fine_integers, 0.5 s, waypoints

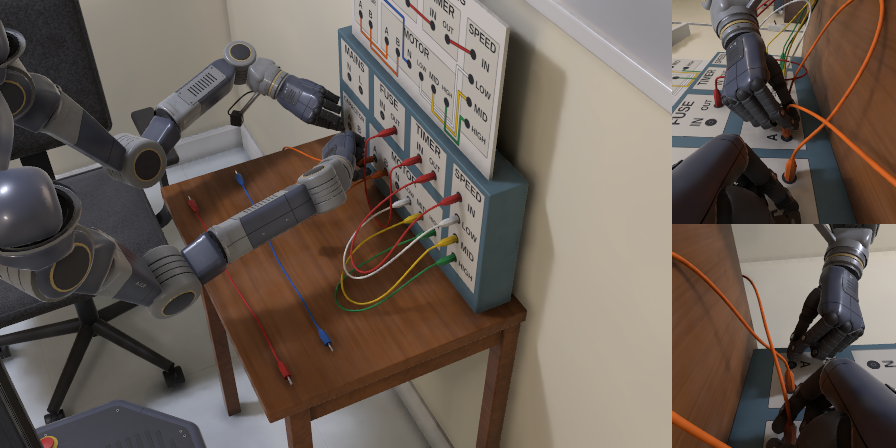R 673 100 62, 75 18 -63, -1 97 25, 0, tips 15 35 124, 18 54 123, 7 44 70, -10 40 62, -21 39 56. L 679 223 75, 77 -16 -62, -1 96 -27, 0, tips 14 -38 124, 18 -49 125, 6 -44 69, -10 -41 61, -22 -40 56. Base. Camera 137 -1064 1120, 27 67 -69, 91 -41 -3
67276,10018,6240,1168,22707,2996,0,1473,3500,12367,1758,5360,12327,658,4377,7001,-986,3986,6217,-2134,3949,5601,67874,22333,7496,-1558,22502,-2987,0,1435,-3788,12407,1761,-4896,12485,644,-4379,6880,-959,-4124,6104,-2161,-3952,5582,0,0,0

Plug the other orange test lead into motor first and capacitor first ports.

66813,10071,7139,1330,22513,3141,965,1490,2985,12433,1480,6473,12531,662,4374,7437,-1035,3993,6518,-2172,3955,5926,67814,22278,7539,-1552,22496,-2982,0,1458,-4282,12317,1739,-4982,12489,642,-4377,6915,-955,-4115,6078,-2061,-4052,5484,-1,-5,0
